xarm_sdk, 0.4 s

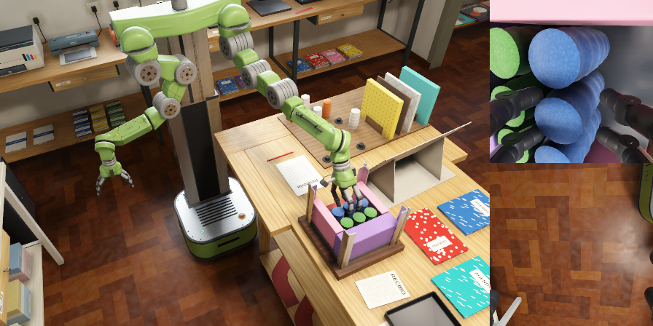R 128 -473 806, 2 -14 -99, 0 99 -14, 126, tips 18 -74 147, 18 74 147, -18 74 147, -18 -74 147. L 807 306 1003, 42 3 -91, -91 0 -42, 46, tips 19 31 146, 18 -31 147, -18 -31 146, -18 31 146. Base. Camera 1455 -315 2070, -67 25 -70, 40 92 -6
right.set_servo_cartesian([128.4, -473.3, 805.9, -172.2, 1.4, -179.8])
right.set_gripper_position(850)
right.move_thumb(18.4, -73.9, 146.7)
right.move_index(18.4, 73.7, 146.7)
right.move_middle(-18.4, 73.7, 146.7)
right.move_ring(-18.4, -73.7, 146.7)
left.set_servo_cartesian([807.4, 306.4, 1003.0, -155.2, 1.5, -89.3])
left.set_gripper_position(310)
left.move_thumb(18.8, 30.6, 146.2)
left.move_index(18.4, -31.5, 146.5)
left.move_middle(-18.4, -31.5, 146.5)
left.move_ring(-18.4, 30.6, 146.4)
base.move(0.0, 0.0, 0.0)

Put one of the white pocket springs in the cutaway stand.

right.set_servo_cartesian([128.4, -473.2, 805.9, -172.2, 1.3, -179.8])
right.move_thumb(18.4, -73.8, 146.7)
right.move_index(18.4, 73.6, 146.7)
right.move_middle(-18.4, 73.6, 146.7)
right.move_ring(-18.4, -73.6, 146.7)
left.set_servo_cartesian([802.2, 306.7, 1022.8, -155.2, 1.5, -89.3])
left.set_gripper_position(422)
left.move_thumb(18.8, 39.6, 146.2)
left.move_index(18.4, -39.5, 146.5)
left.move_middle(-18.4, -39.5, 146.5)
left.move_ring(-18.4, 39.6, 146.4)
